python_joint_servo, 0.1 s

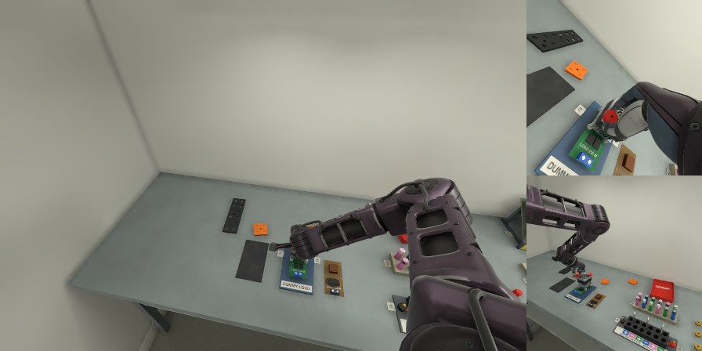R joints 70 57 -118 106 18 -61 118, 446 -287 109, 0 1 -100, 86 -51 0, 10, tips 13 24 105, 13 56 106, 5 37 55, -9 35 49, -18 34 45. Torso joints 879. Base. Camera 128 -38 758, 69 -30 -66, -41 -91 0
arm.servo_j([1.214, 0.999, -2.064, 1.851, 0.318, -1.070, 2.052])
arm.gripper.move(0.010)
arm.move_thumb(0.013, 0.024, 0.105)
arm.move_index(0.013, 0.056, 0.106)
arm.move_middle(0.005, 0.037, 0.055)
arm.move_ring(-0.009, 0.035, 0.049)
arm.move_little(-0.018, 0.034, 0.045)
torso.move(0.879)
base.move(0.000, 0.000, 0.000)

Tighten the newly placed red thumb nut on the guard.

arm.servo_j([1.217, 0.854, -2.026, 1.761, 0.599, -1.371, 2.399])
arm.gripper.move(0.000)
arm.move_thumb(0.014, 0.029, 0.102)
arm.move_index(0.014, 0.048, 0.104)
arm.move_ring(-0.009, 0.036, 0.049)
